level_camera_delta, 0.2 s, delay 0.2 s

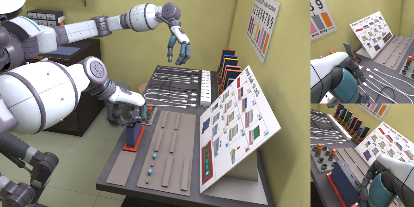R -60 480 675, 7 100 3, 95 -7 31, 0, tips 24 49 132, 28 65 134, 9 54 86. L 115 408 1155, -21 95 -22, -73 0 68, 30, tips 21 -32 153, 30 -83 155, 6 -83 154. Base. Camera 578, 2 50 87, 100 -4 0

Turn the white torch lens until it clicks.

R500489500500500500500t500501501i500498500m500500499 L501500500500500500499t500499500i500500500m500500501 B500500500
